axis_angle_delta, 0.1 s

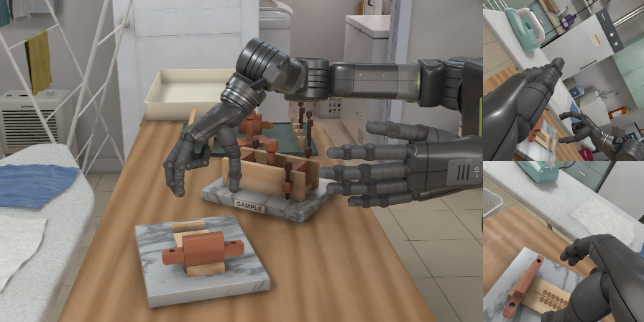R 645 -5 143, 5 28 -96, 100 6 7, 75, tips 15 4 125, 23 94 126, 6 95 125, -10 40 66, -21 39 59. L 466 204 283, 35 -93 6, -93 -34 14, 28, tips 55 -104 74, 26 -141 101, 5 -153 102, -17 -145 97, -40 -123 85. Base. Camera 806 837 506, -23 -91 -35, -97 25 0

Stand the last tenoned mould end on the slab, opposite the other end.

right position: -2.0 -5.4 0.2; rotation: -0.42 -0.30 0.86 5.2; gripper: 5.7; thumb: 0.0 1.1 0.0; index: 0.0 -1.1 0.0; middle: 0.0 -1.2 0.0; ring: 0.0 0.0 0.0; little: 0.0 0.0 0.0
left position: 0.0 0.0 0.0; index: 0.0 -0.3 -0.4; middle: 0.0 0.0 0.0; ring: 0.0 0.0 0.0; little: 0.0 0.0 0.1
base: 0.0 0.0 0.0
